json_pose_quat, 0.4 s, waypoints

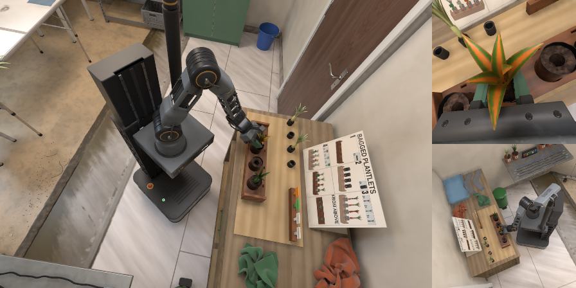R 381 297 127, 80 20 -56, 24 -97 -1, 27. Base. Camera 468 -260 965, -25 41 -88, 74 67 11
{"arm": {"position": [0.381, 0.297, 0.127], "rotation": [0.060, -0.877, -0.105, -0.465], "gripper": 0.027}, "base": [0.000, 0.000, 0.000]}

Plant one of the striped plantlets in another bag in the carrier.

{"arm": {"position": [0.368, 0.293, 0.136]}}
